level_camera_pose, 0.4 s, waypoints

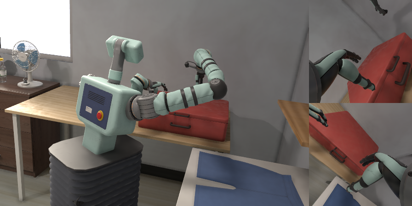R 273 396 1529, -6 98 -17, 30 18 94, 74, tips 12 -4 105, 18 83 106, 3 83 106. L 78 475 1636, 39 84 38, -59 54 -60, 79, tips 13 6 104, 18 -85 105, 3 -84 105. Base. Camera 748, 2 31 95, 100 -8 0
R568599632494598483530518594074t500500500i500500500m500500500 L519619659539584538441554440079t500500500i500500500m500500500 B500500500

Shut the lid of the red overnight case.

R568599632495598483530518594081t500495499i500504499m500505499 L515615660536586535438550440080t500502500i500498500m500497500 B501500500
